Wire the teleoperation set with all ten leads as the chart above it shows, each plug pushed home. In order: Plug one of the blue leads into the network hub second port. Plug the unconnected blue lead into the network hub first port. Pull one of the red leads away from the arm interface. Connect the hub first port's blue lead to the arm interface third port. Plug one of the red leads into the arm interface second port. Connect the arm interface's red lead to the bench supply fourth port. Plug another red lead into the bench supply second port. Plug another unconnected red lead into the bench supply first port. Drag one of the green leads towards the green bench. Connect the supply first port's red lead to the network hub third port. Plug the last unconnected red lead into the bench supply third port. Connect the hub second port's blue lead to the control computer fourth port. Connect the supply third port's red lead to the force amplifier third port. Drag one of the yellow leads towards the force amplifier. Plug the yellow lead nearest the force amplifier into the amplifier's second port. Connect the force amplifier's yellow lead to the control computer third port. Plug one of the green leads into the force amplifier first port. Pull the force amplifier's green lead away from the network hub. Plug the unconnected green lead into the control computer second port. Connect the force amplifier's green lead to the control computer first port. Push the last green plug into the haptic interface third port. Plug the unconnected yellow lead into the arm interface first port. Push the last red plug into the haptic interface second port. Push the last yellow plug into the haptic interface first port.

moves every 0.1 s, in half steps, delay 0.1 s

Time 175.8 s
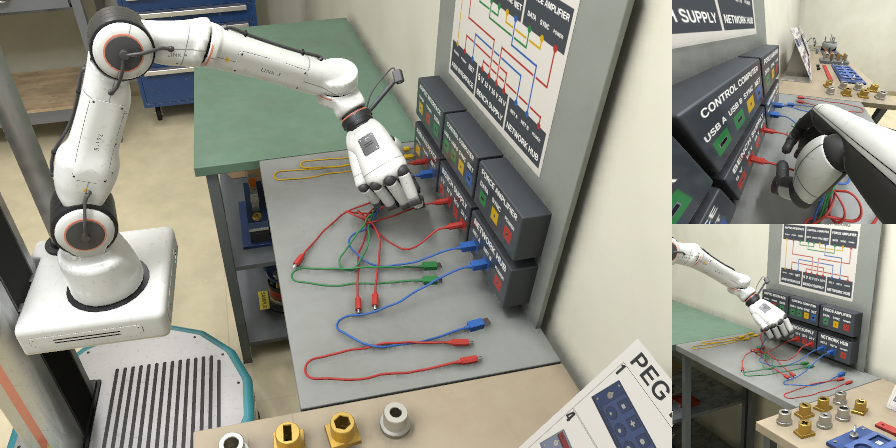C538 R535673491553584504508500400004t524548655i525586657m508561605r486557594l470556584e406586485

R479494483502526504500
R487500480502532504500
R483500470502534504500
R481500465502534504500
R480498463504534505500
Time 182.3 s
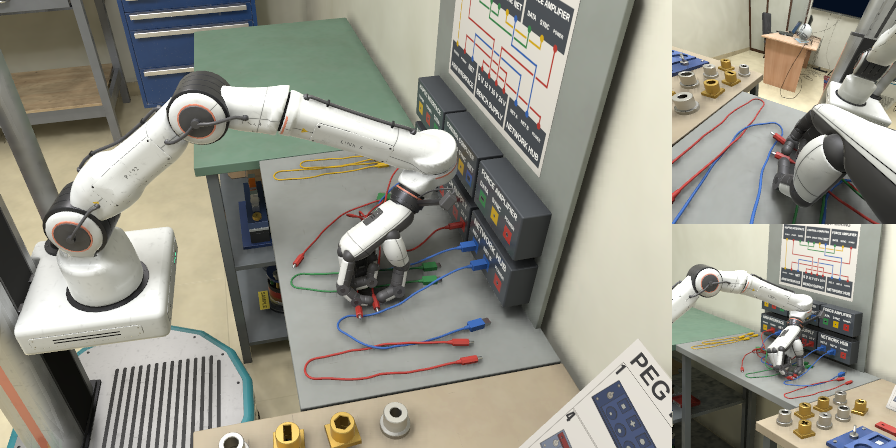C538 R512694436508592462402500480000t524553653i527580655m509562598r486557588l470557579e439609471

Rm500500496r500501496l500501497
Ri501489495m500500496r499501496l500501497
Rm500500496r499501496l500501497
Rm500501496r499501497l500501497
hold
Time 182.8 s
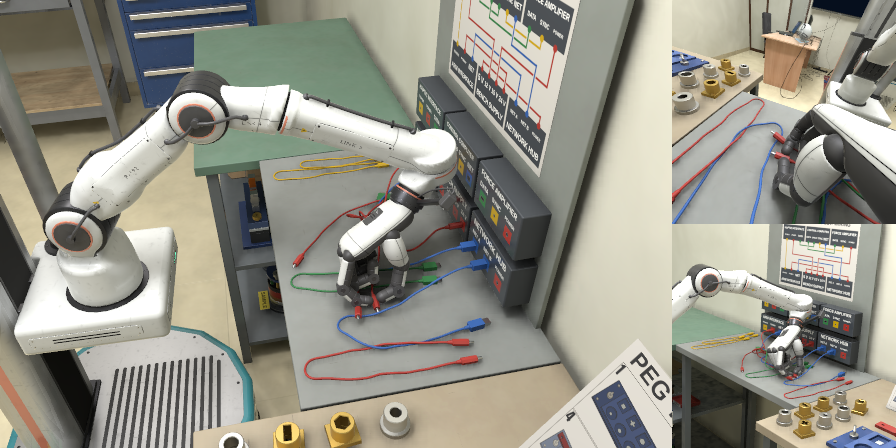C538 R512694436508592462402500480000t524553653i526580656m509562592r486558582l470558574e439609471

Rm500502498r500502498
Rt502513494i502488493
R498490501t504520490i504481489r500502499
R498474501t504522489i504480488
R497466503500496500500t504523488i505478487
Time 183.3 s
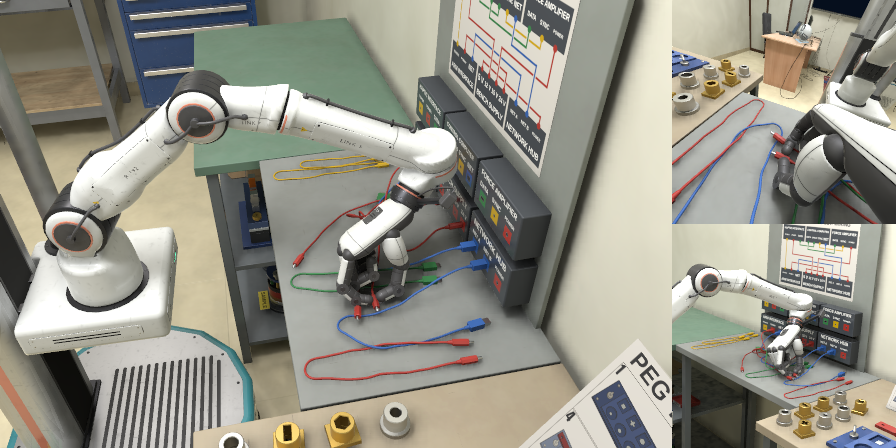C538 R512692436508592462402500480000t524554653i526580656m509564589r486560580l469559573e439609471

R494468507500490500500t504521489i505479488r499501499l500501500
R492470508500480500500t503517491i503482490m500501498r499502498l500501499
R491470510500472500500t503513494i503486493m500501497r499501497l500501498
R488468514498468501500i501486492m500501498r500501498l500500499
R487466516498466501500t502517491i497485491m500500501r500500499
